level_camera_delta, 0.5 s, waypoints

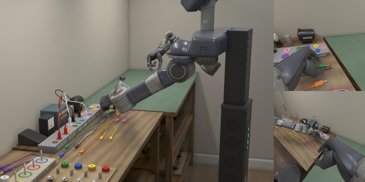R 103 441 2349, 6 82 -57, -99 0 -10, 14, tips 15 26 124, 15 66 125, 7 44 74, -10 40 66, -21 39 59. L -152 642 2240, 16 76 63, 97 0 -24, 14, tips 15 -26 125, 15 -67 126, 6 -44 74, -10 -40 66, -21 -39 60. Base. Camera 681, 0 24 97, 100 0 0

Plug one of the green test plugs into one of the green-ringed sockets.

R500500500500500500501t500500500i500501500m500500500r500500501l501500500 L499505502497507503495t501495500i501504500m500500500r500500500l500500500 B500500500
